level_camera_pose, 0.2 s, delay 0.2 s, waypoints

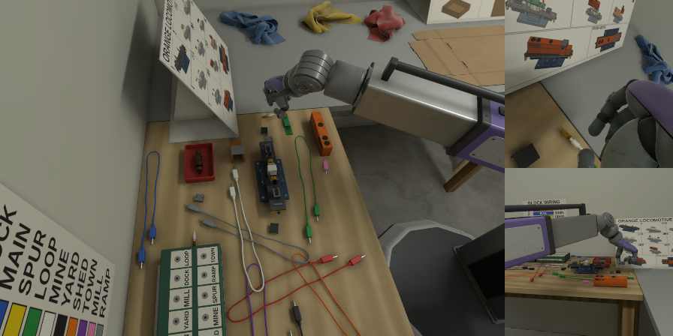R 63 576 583, 0 100 0, -43 0 90, 3, tips 17 31 104, 18 63 104, 6 36 87, -8 32 78, -18 32 70. Base. Camera 625, 0 83 56, 100 0 0
R516644396500600500457500590003t500500500i500500500m500500500r500500500l500500500 B500500500

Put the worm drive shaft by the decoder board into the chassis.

R516650399500600500467500594004t500499500i499500500r500499500
